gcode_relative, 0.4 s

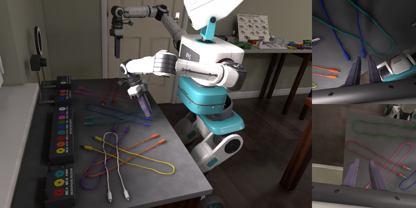R 419 -439 921, 0 0 -100, 0 100 0, 30. L 333 24 759, -39 27 -88, -58 -81 0, 18. Base. Camera 668 994 1370, -31 -82 -47, -95 31 9

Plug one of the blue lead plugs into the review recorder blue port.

T2 G91 G1 X0.0 Y0.6 Z-25.4 A-0.1 B-0.1 C-0.3 S17.9
